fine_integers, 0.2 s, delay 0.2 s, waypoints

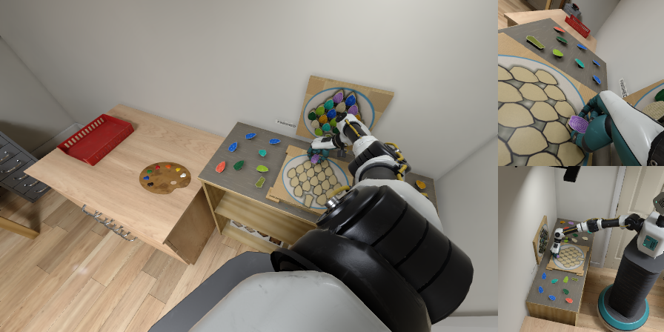R 305 -668 38, 0 0 -100, 95 32 0, 14, tips 15 26 124, 15 67 125, 6 44 68, -10 41 60, -21 40 55. Base. Head -40 52. Camera 48 -56 746, 47 -39 -79, -64 -77 0
30546,-66773,3802,18364,25466,15,1445,1546,2626,12405,1507,6724,12483,625,4416,6762,-995,4107,6011,-2123,4007,5466,0,0,0,-6994,9067

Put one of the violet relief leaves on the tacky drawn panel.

30536,-66787,3787,18474,25374,10,1553,1546,2472,12407,1505,6834,12539,615,4345,6791,-1004,4109,5990,-2078,4007,5493,-11,-2,5,-6983,9058
